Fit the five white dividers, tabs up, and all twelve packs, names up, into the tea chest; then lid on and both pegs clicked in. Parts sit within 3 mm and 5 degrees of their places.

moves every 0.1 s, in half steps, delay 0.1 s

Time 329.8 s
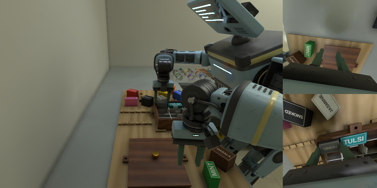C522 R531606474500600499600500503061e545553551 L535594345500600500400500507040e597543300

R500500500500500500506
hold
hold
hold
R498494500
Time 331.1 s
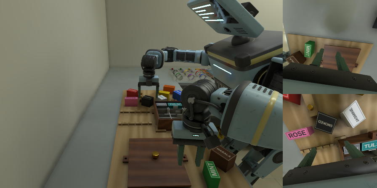C522 R508602486501600498600499502092e547550553 L535594345500600500400500507040e597544300

R394506556
R412506547
R441506530500502502500
R467504515
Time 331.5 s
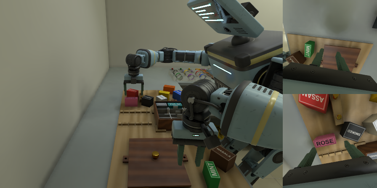C522 R487604497501600498600499502092e545551550 L535594345500600500400500507040e597543300

R488502506 L500500500
R498502500
Re500492500
hold
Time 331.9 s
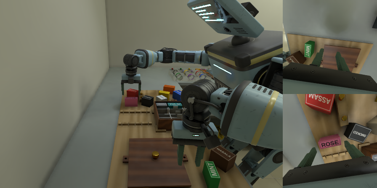C522 R485604498500600498600500501092e544551549 L535594345500600500400500507040e597543300

hold
hold
hold
R500502500
R500506502
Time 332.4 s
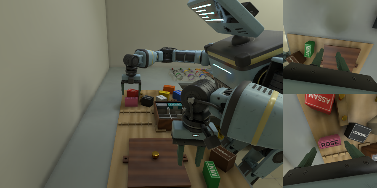C522 R485605498500600498600500501092e544550549 L535594345500600500400500507040e597543300

R500512502
R500520500
R500526500
R500528500
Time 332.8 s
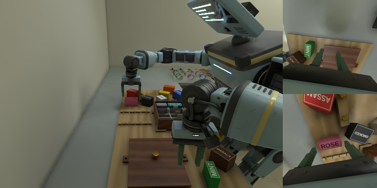C522 R485608498500600498600500501092e544551549 L535594345500600500400500507040e597543300

R500526500
R500522500500500500497
R500516500
R500508500500500500497
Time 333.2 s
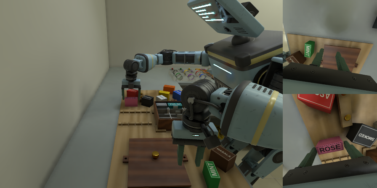C522 R485613498500600498600500501089e544554549 L535594345500600500400500507040e597543300

hold
R500500500500500500497
hold
R500500500500500500497
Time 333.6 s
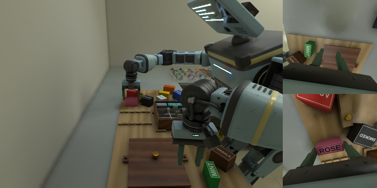C522 R485614498500600498600500501081e544554549 L535594345500600500400500507040e597543300

hold
R500498500500500500497
R500488500
R502474500
R506452496500500500497
R512432490
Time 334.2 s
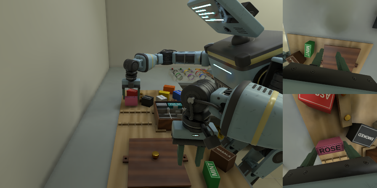C522 R485611498500600498600500501081e544553549 L535594345500600500400500507040e597543300

R531420475e502462506
R556424458e504462508
R578442443e502472504
R593462431e500484500
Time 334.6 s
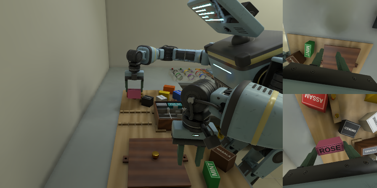C522 R492595493500600498600500501080e544546550 L535594345500600500400500507040e597543300

R601482426500498500500e496492494
R601498426
R601504426
R601504424
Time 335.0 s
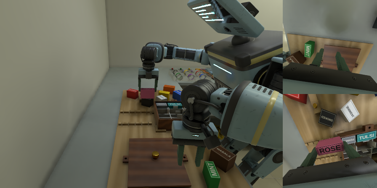C522 R512590478499600499600501502080e544544549 L535594345500600500400500507040e597543300

R601506424
R601506424500498498500e472496441
R597504428e472492435
R593504431e475494431
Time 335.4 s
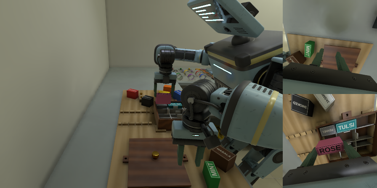C522 R534591462500600499600500503080e539544539 L535594345500600500400500507040e597543300

R574504445
R551504462
R527504479
R510504492
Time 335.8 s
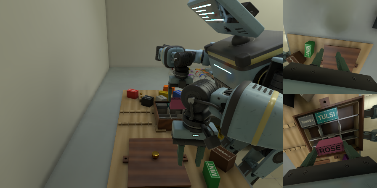C522 R550592451500600499600500503080e534544526 L535594345500600500400500507040e597543300

hold
hold
R500500500
hold
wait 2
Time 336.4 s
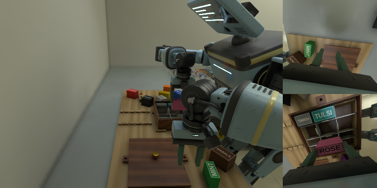C522 R552593450501600499600499503080e534544525 L535594345500600500400500507040e597543300

hold
R500502500
R500504500
R500512500498500500500
R500520500
R500530502
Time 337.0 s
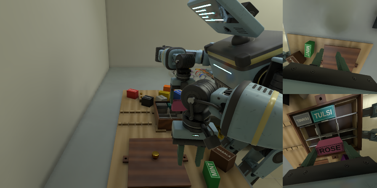C522 R552595450501600498600499503080e534545525 L535594345500600500400500507040e597543300

R500536502
R500540500
R500542500
R500540500
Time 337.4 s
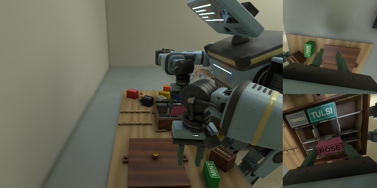C522 R552603450501600498600499503080e534550526 L535594345500600500400500507040e597543300

R500538500
R500532500
R500524500
R500514500
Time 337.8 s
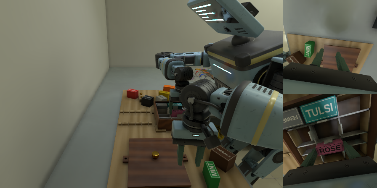C522 R552610450501600498600499503080e535555526 L535594345500600500400500507040e597543300

R500508500
hold
hold
hold
R500500500500498500507
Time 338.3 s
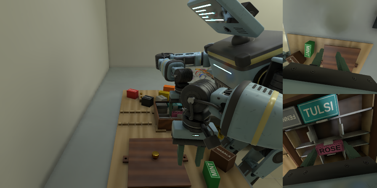C522 R552612450501600498600499503080e535556526 L535594345500600500400500507040e597543300

hold
R500500500500500500500
hold
R500492500
R500480500
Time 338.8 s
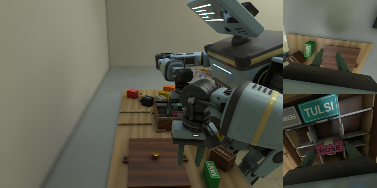C522 R552612450501600498600499503087e535556526 L535594345500600500400500507040e597543300

R500460500
R500440500e496458498
R500436500
R500454500
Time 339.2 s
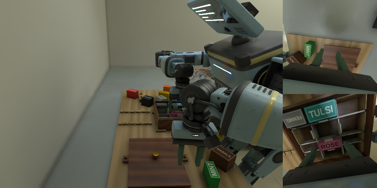C522 R552604450501600498600499503087e534551526 L535594345500600500400500507040e597543300

R500476500
R500490500
hold
hold
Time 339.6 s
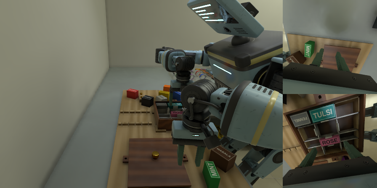C522 R552597450501600498600499504087e534547526 L535594345500600500400500507040e597544300

hold
B496498500
B486492501
B473483501
R508498504 L508494504500500502500 B462476502
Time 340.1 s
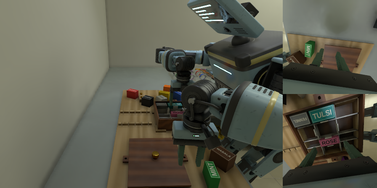C522 R553597450501600498600499504087e536547527 L537595346500600500400500506040e600544302

L508494506 B456473502
B458475502
B466480501
B479487501
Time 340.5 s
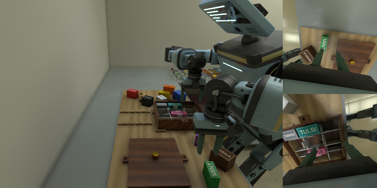C522 R571597462501600498600500504087e553547538 L555593357499600500400499506040e617544312

hold
hold
hold
hold
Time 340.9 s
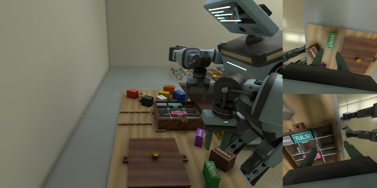C522 R576597465501600498600499504087e558547541 L560594361499600500400499506040e623544316

hold
hold
hold
hold
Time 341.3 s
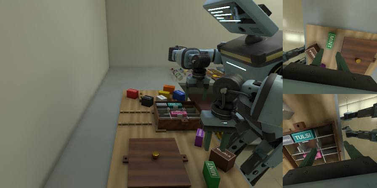C522 R576597465501600498600499504087e557547541 L560594360500600500400500506040e623544316

hold
hold
R494500506
R485502517500502500505
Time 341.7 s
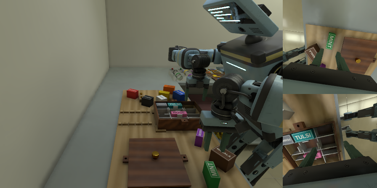C522 R576597465501600498600499504087e558547541 L560594360500600500400500506040e623544316

R466504542500506500500
R447504568500508500500
R432506591500512500500
R429508605500514500500
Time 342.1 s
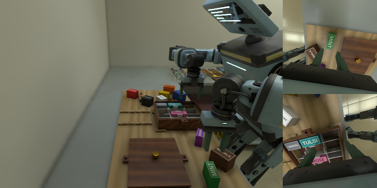C522 R569598473501600498600499501092e561547551 L560594360500600500400500506040e623544316

R435510611500514500500
R443508614502514500500e562498595
R455508614502514500500e564496583
R465508615502514500500e569498577
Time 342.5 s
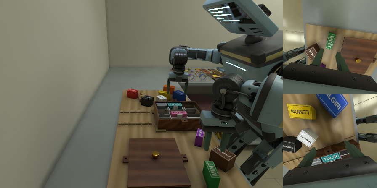C522 R554600497501600498600499490092e572549573 L560594360500600500400500506040e623544316

R475510615500514500500e573500571
R483510615500514500500 L500502500
R495510616502514500500 L500508494
R505508614502514500500 L501518488
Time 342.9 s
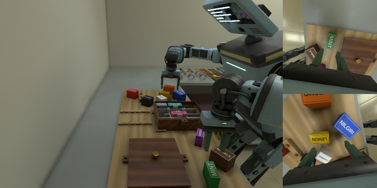C522 R548602522500600498598499480092e588549589 L560594360500600500400500506040e623544316

R515508613500514500500 L499538482
R521508609500512500500 L499550478500502500500
R526508591502510500500 L501544484
R523508567502508500500 L500528492
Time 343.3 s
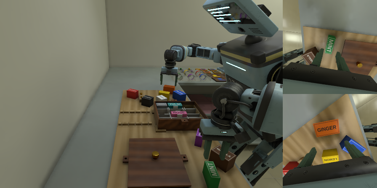C522 R551603546500600498596499471092e607549600 L560601357500600500400500506040e625546315

R514504539 L498512498
R505502518500502500500 L498504500
hold
hold
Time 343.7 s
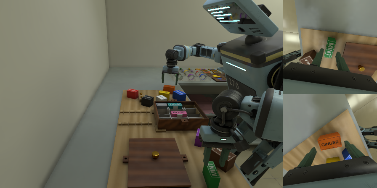C522 R554604556500600499594500467092e616548603 L560605356500600500400500507040e625546315

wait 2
L500502500
L502506500
L502512500500498498500
L502520500
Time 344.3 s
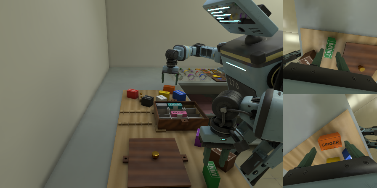C522 R554604556500600499594500467092e616548603 L560606356500600500400500507040e625547315

L500526500500500500500
L500528500
L500526500
L500522500500500500497
